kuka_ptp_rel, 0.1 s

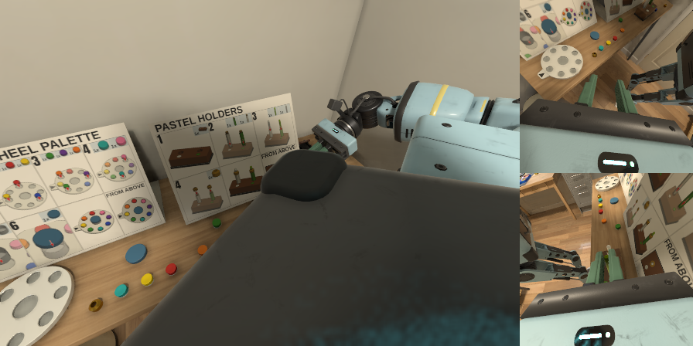R joints 104 123 -103 115 -31 66 85, 252 -454 182, 38 78 -50, 90 -44 -1, 10. L joints 71 80 -46 111 -50 71 121, 412 296 249, 7 -77 -63, -99 -10 2, 34. Torso joints 468. Base. Head -54 46. Camera 120 -66 548, 41 -57 -72, -81 -58 0

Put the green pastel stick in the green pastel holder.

R: PTP_REL {A1 -0.03, A2 -0.09, A3 -0.29, A4 0.11, A5 -0.02, A6 -0.32, A7 -0.18}
R: GRIP(0.0)
